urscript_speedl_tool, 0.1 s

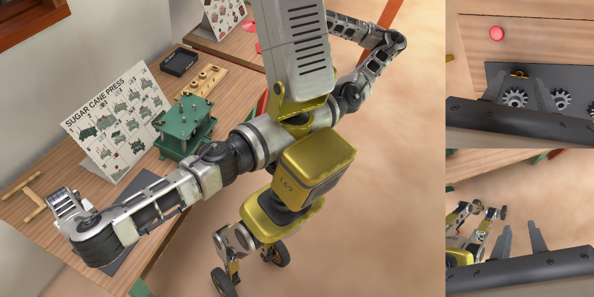R 307 668 929, 0 100 0, 50 0 86, 30. L -401 925 363, 0 100 1, 63 0 78, 50. Base. Camera 975, 4 79 61, 100 -5 0

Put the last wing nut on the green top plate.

speedl(in_tool([0.000, 0.000, 0.000, 0.00, 0.00, 0.00]), a=5) # right
rq_move(186) # right
speedl(in_tool([0.000, -0.002, 0.037, 0.00, 0.00, -0.05]), a=5) # left
rq_move(138) # left
set_base([0.000, 0.000, 0.00])
